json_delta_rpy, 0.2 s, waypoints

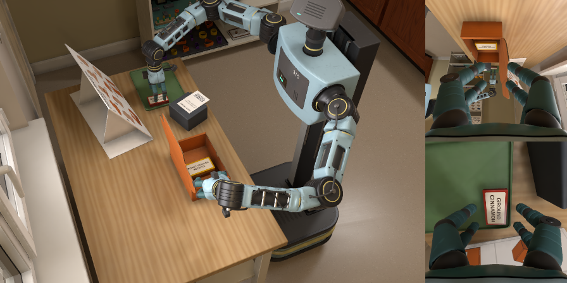R 503 -388 63, 0 1 -100, 7 100 1, 64, tips 18 -39 131, 19 40 131, -19 40 131, -19 -40 131. L 533 232 238, 0 -71 -70, 100 0 0, 35, tips 19 26 131, 19 -26 131, -19 -26 131, -19 26 131. Base. Camera 868 1011 1477, -26 -58 -77, -92 39 1

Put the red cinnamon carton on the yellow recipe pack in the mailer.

{"right": {"position": {"x": -0.1, "y": -1.6, "z": -21.5}, "rotation": {"roll": 1.8, "pitch": 0.0, "yaw": 0.5}, "grip": 0.49, "thumb": {"thumb_x": 0.0, "thumb_y": 4.9, "thumb_z": -0.1}, "index": {"index_x": 0.0, "index_y": -4.9, "index_z": 0.0}, "middle": {"middle_x": 0.0, "middle_y": -4.9, "middle_z": 0.0}, "ring": {"ring_x": 0.0, "ring_y": 4.9, "ring_z": 0.0}}, "left": {"position": {"x": 0.2, "y": -0.2, "z": -0.1}, "thumb": {"thumb_x": 0.0, "thumb_y": 0.1, "thumb_z": 0.0}, "index": {"index_x": 0.0, "index_y": -0.2, "index_z": -0.5}, "middle": {"middle_x": 0.0, "middle_y": 0.0, "middle_z": -0.5}, "ring": {"ring_x": 0.0, "ring_y": 0.0, "ring_z": 0.1}}, "base": {"forward": 0.0, "left": 0.1, "turn_left": 0.0}}
